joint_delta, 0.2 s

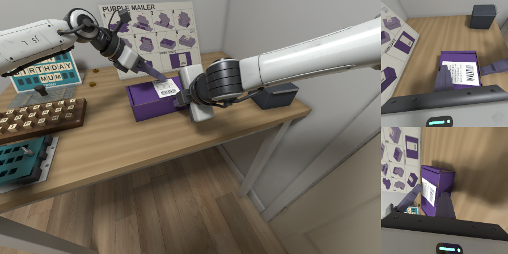R joints 118 15 -118 103 -122 38 -7, 568 76 49, 63 44 -64, -57 -30 -77, 0. L joints 98 41 -92 72 -67 53 -25, 675 148 83, 45 -56 -70, -78 -62 -1, 0. Torso joints 212. Base. Head 4 44. Camera 151 6 345, 72 5 -70, 7 -100 0

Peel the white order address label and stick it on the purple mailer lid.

R500499500498502499498500 L505518487559480487545500 B500500500 E500500
